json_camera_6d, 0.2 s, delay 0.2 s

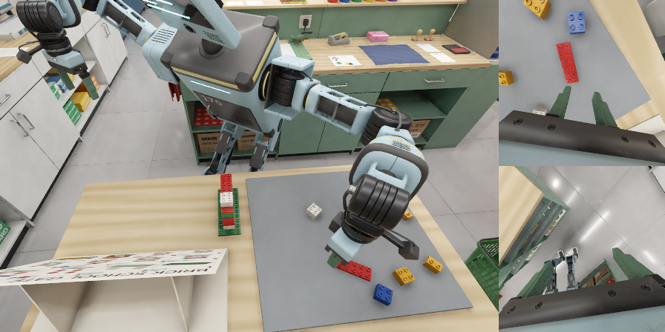R -536 -242 773, 0 68 73, -87 -36 33, 110. L 202 198 540, -2 68 73, -74 48 -46, 41. Base. Camera 625, 0 -68 -73
{"right": {"position": [-0.536, -0.242, 0.773], "rotation": [-0.485, 0.640, -0.596, -0.874, -0.358, 0.328], "gripper": 0.110}, "left": {"position": [0.202, 0.198, 0.540], "rotation": [0.670, 0.551, -0.497, -0.742, 0.484, -0.464], "gripper": 0.041}, "base": [0.000, 0.000, 0.000]}

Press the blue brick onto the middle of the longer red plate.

{"right": {"position": [-0.536, -0.242, 0.773], "rotation": [-0.486, 0.640, -0.596, -0.874, -0.358, 0.328], "gripper": 0.110}, "left": {"position": [0.280, 0.247, 0.528], "rotation": [0.806, 0.440, -0.396, -0.592, 0.586, -0.553], "gripper": 0.041}, "base": [0.000, 0.000, 0.000]}
